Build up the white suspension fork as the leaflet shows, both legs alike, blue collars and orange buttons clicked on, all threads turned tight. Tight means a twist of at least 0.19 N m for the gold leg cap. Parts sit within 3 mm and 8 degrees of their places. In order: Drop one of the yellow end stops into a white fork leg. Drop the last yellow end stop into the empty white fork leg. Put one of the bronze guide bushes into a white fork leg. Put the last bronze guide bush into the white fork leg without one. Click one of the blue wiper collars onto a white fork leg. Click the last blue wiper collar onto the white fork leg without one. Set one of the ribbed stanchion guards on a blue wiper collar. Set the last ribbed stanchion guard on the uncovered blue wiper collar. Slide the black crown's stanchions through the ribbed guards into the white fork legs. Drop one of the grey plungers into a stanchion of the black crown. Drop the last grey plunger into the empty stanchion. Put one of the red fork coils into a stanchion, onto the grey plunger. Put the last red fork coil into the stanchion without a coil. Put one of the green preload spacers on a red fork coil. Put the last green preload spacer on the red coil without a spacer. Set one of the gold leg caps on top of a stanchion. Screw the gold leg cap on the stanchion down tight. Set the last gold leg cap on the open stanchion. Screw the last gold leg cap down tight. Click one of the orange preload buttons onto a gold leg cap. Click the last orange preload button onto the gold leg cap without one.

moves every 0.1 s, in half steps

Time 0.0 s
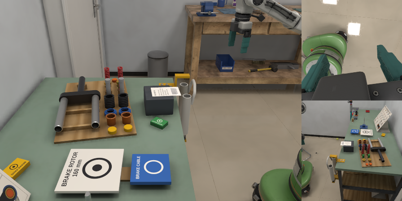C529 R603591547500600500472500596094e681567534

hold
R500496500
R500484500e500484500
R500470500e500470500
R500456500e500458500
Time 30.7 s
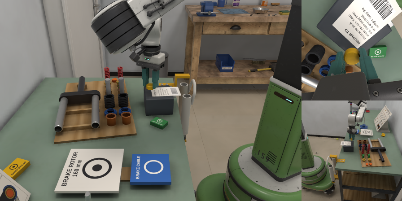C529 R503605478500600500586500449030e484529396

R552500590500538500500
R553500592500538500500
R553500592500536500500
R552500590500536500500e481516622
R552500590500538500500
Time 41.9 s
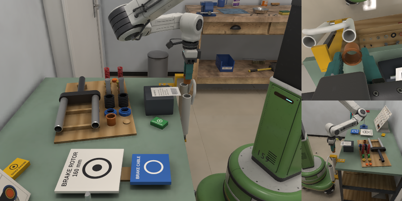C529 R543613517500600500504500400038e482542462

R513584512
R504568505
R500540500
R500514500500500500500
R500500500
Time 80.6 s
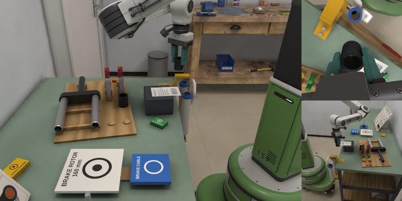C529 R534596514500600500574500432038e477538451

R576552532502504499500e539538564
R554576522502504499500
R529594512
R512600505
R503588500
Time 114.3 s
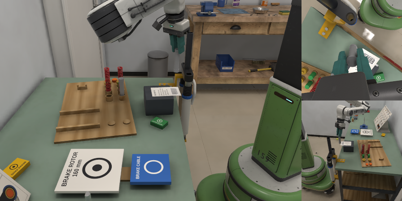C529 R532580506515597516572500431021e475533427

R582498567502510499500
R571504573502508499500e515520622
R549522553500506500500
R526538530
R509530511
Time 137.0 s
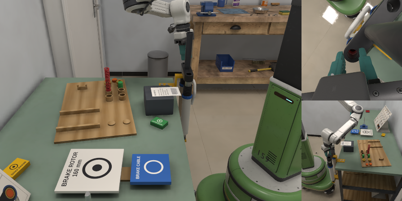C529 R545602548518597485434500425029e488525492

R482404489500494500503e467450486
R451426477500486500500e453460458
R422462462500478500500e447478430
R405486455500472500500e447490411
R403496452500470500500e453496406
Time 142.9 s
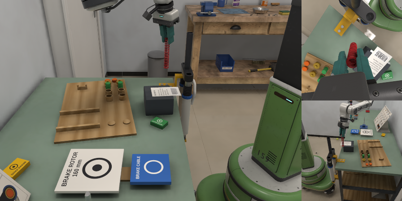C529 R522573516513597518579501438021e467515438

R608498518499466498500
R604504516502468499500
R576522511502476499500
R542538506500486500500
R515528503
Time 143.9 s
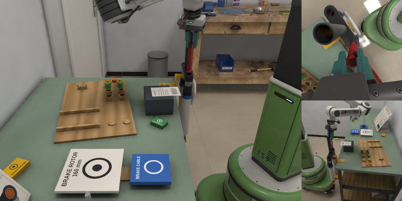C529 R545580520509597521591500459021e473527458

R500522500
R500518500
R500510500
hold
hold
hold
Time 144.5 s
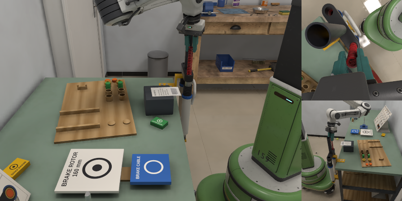C529 R545584520509597521591500459021e474529457

R500522500
R500546500
R500560500
R500562500
R500562500e511520491
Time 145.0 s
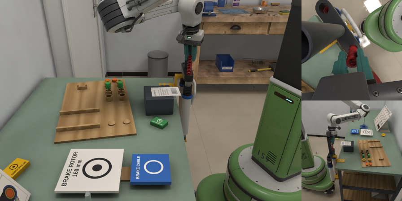C529 R545594520509597521591500459021e476534455

R500560500e509518492
R500556500e511520491
R500548500500500500510e510518494
R502528499500500500508
hold
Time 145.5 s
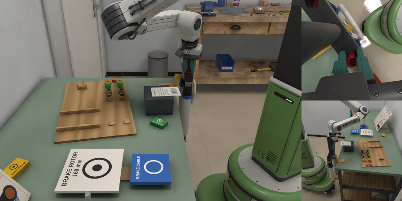C529 R545609520509597521591500459021e478539453

hold
hold
R500500500
hold
hold
hold
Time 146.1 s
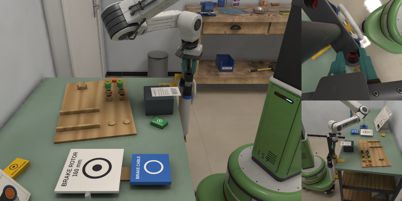C529 R545609520509597521591500459029e478539453

R493472501500498500503
R480448501
R448456501500494500500
R415480500500488500500
R397494500500486500500e474462440
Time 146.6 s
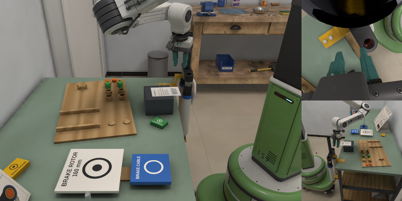C529 R534601520508597522593500464032e474533447

R394498500500486500500e478462445
R394500500499486498500e485468446
R397500500500486500500e489474451
R397500500500488500500e492476457
R397500500500488500500e494480463
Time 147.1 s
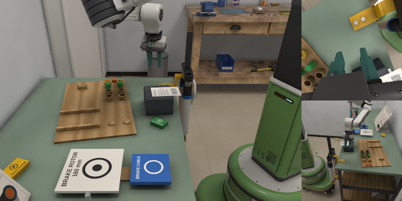C529 R503601519506597522597500476032e470525433

R394498500500486500500e497482469
R394500500500486500500e497486476
R394500500500486500500e497488481
R399504500500486500500
R409526499501488502500
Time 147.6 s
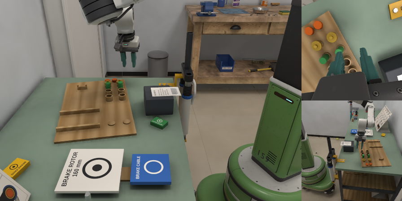C529 R476602519503597522599499489032e469521427

R423550500501490502500
R452562499
R482558500e510526515
R497536500
hold
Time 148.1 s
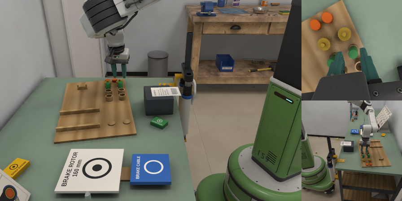C529 R467614519502597523600500492032e472528429

hold
hold
R500518500
R500538500
R503544500
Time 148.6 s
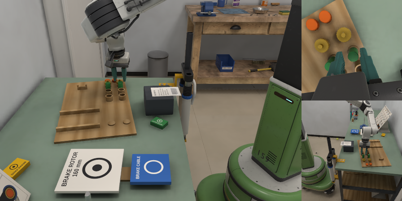C529 R467620519502597523600500492032e473530429

R502538499
R502524499
hold
R500500500
R500500500500498500479
hold
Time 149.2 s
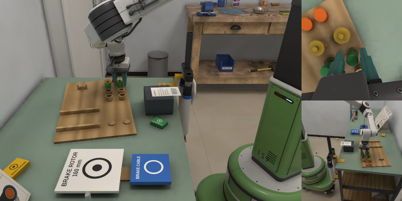C529 R467624519502597523600500493032e475533430

hold
hold
hold
hold
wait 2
R500468500
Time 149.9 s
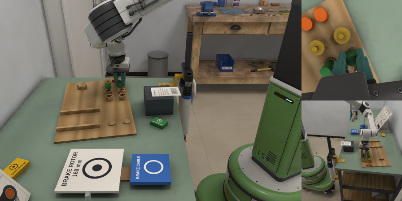C529 R467624519502597523600500493020e475534430

R501436502e481462490
R508414501500504500500e475448487
R520408499499508498500e478448484
R540410494499514498500e484452485
R561422494500520500500e487458488
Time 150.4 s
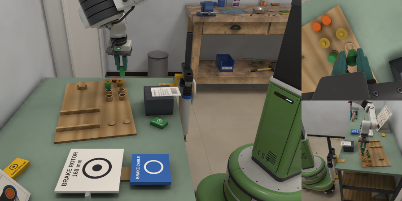C529 R471603518503597522599500488020e470522426

R583444495500526500500e490470495
R596466491499530498500e493482504
R603482490499534498500
R606492491500534500500
R607498489500534500500
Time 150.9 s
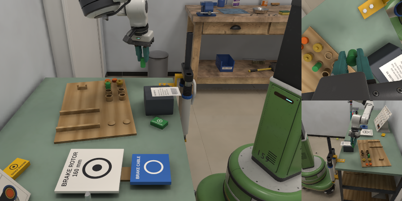C529 R496594516509597521592500461020e468517427

R607500489499534498500e498504534
R605500493499534498500e498506544
R605500496500532500500e501510552
R605500502500528500500e504518563
R604500507500524500500e509522574
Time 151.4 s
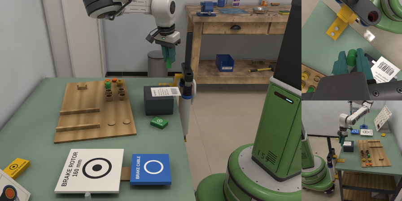C529 R525594515514597517576500436020e468520440

R602500517500520500500
R596504522500514500500
R568522518500508500500
R535536510500504500500
R514528504
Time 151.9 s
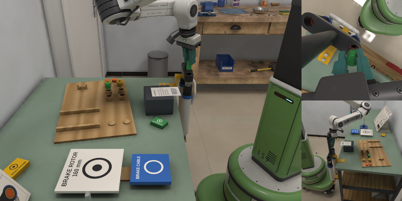C529 R545599519516598515568500427020e473529457

hold
R500500500
hold
hold
hold
R500510500
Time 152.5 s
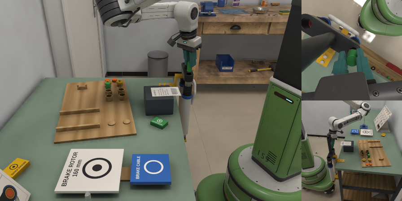C529 R545600519516597515568500427020e474530457

R500522500
R500524500
R500520500
hold
R500506500
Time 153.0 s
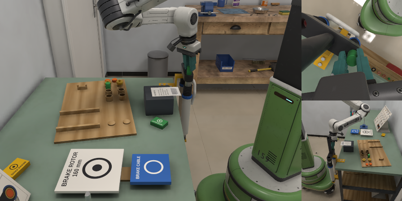C529 R545605519516598515568500427020e475532457

hold
hold
R500516500e501502502
R500528500500502500510e503506500
R500522500500502500508e504508499
Re502504499
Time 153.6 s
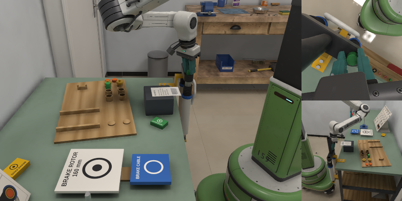C529 R545609519516597515568500426027e476533457

hold
R500500500
hold
hold
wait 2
R493470501499498498503
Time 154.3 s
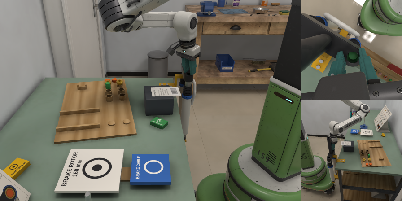C529 R545609519516598515568500426028e476533457

R479446500497494500500
R444456496493486504500
R411482495487480506500e477462470
R394496494485476507500e478462469
R391500494485476507500e481466469
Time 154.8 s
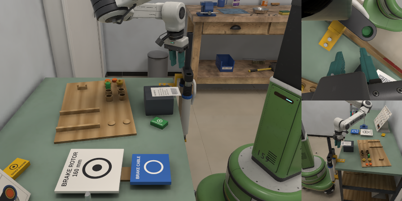C529 R528601518511599509577497437031e470524451

R391500494485476507500e486472472
R393500495485476507500e489474478
R394500494485474507500e491476484
R391500494485474507500e492480488
R391500494485476507500e492478494
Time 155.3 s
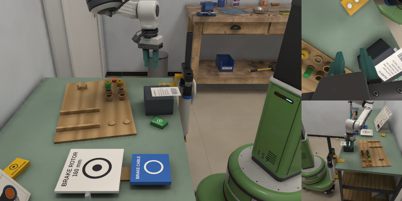C529 R499601517504600497590495457031e468518445

R394500494485476507500e493478501
R394498494485476507500
R394498494485476507500
R391500494487476509500
R394504494487476509500e500490524
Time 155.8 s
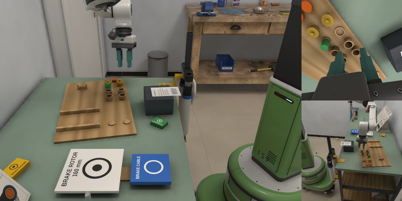C529 R473601515500599485597496476031e467514447

R404524493487478506500e505502533
R419544496490482506500
R452560497494488505500
R480560499497494503500
R497540500
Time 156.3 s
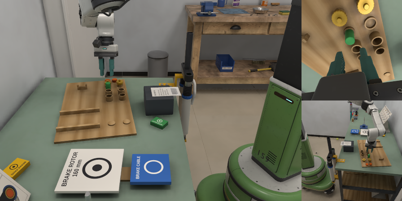C529 R453613513499597476600499493031e469520455

R500514500
hold
hold
R502518499
R502538499
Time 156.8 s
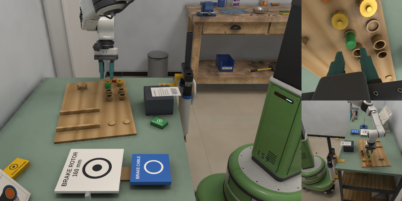C529 R453616513499597476600500493031e470522455

R502546499
R500538500e509516513
R500522500
R498506501
hold
R501500502500500500479
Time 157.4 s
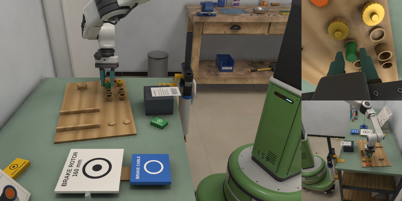C529 R453624513499597476600499493031e472526458

hold
hold
hold
hold
hold
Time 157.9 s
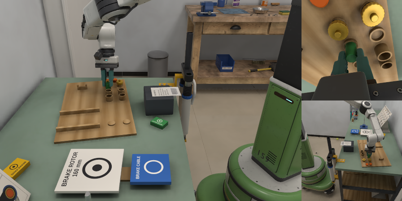C529 R453624513499597476600499493020e472526458

hold
hold
R500466500
R501430502
R508406506500504500500
R520400514500508500500e478440490
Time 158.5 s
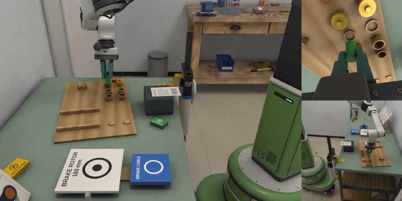C529 R454612514498597477600500492020e469519454

R541408528499512498500e484440509
R561424543499518498500
R578450557499524498500
R583470563500526500500
R589490566500528500500e518496569
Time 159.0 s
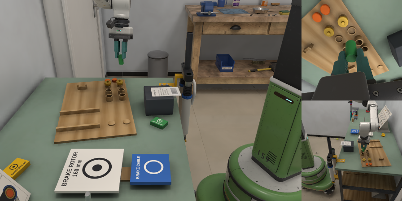C529 R468595524495597477597500477020e468509462

R590498567500528500500e524500577
R590500567500528500500e529502576
R590500565500528500500e533504575
R592500566500528500500e539506575
R590498567500528500500e545504580
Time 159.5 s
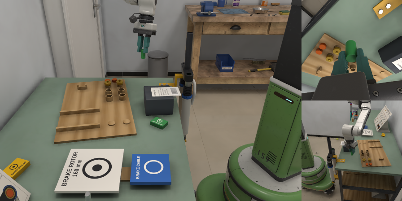C529 R492594542489597479588500452020e476510483

R590498567500528500500e551502580
R592498566502530499500e553502573
R594500559502530499500e557504572
R599500547501528502500e557504562
R602500520501524502500e546504547
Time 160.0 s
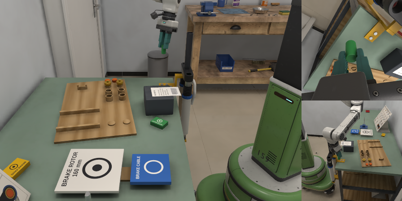C529 R519594560483597483570500429020e490511502

R603498487502520499500e532502531
R593500454502516499500e512502511
R578504435500510500500
R555522444499506498500
R531538468
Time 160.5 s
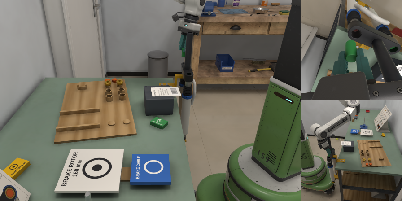C529 R541596550481597486560501420020e495513506

R514530485
hold
hold
hold
R497510500498500501500
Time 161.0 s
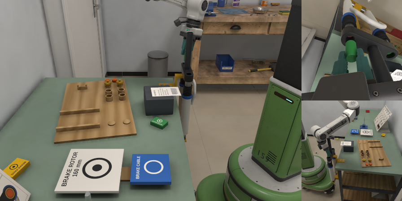C529 R543600548481597486560500420020e495516505

R497522500
R500524500
R500518500
R500512500
hold
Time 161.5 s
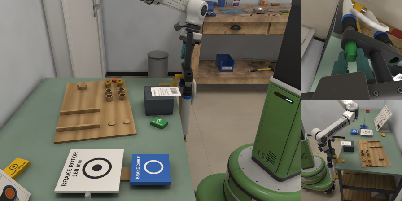C529 R543605548481597485560499420020e497519505

hold
hold
R500514500e505502503
R500528500500500500510e508508503
R502522499500500500508
R500508500
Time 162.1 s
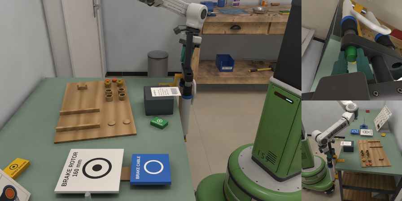C529 R543609548481597485560499420020e498520506

hold
hold
hold
hold
hold
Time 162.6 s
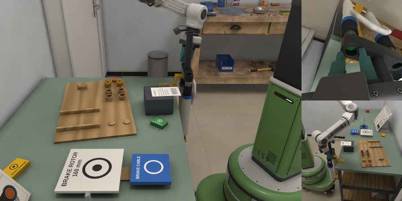C529 R543609548481597485560499420028e498520506

R491470502501500502512
R476444505
R441454514498500501500
R408482519497500503500
R389496509494498505500e465480472
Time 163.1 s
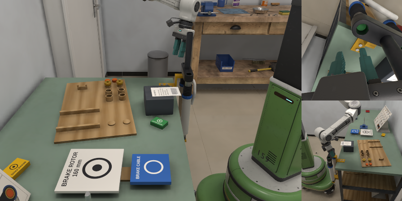C529 R531601551479597485560500420035e492515502

R387498495494498508500e465476472
R388498481492498509500e464478468
R390500471492498509500
R389498464492498512500
R392498461492498512500e470484465
